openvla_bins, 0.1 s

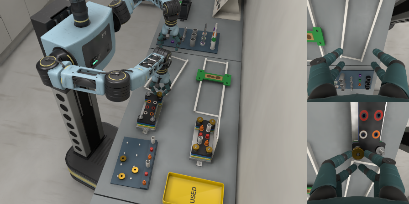R 35 -56 1416, -1 66 75, -97 -17 14, 21, tips 18 -18 131, 19 19 131, -19 9 129, -19 -10 128. L 85 -301 1520, -1 66 75, -97 -17 14, 67, tips 19 41 131, 19 -41 131, -19 -41 131, -19 41 131. Base. Camera 1115, 1 -66 -75

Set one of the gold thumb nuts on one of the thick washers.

128 128 128 128 128 129 15 128 128 128 128 128 128 128 128 128 128 128 128 128 128 128 128 128 128 154 128 128 128 128 128 128 128 128 128 128 128 128 128 128 128
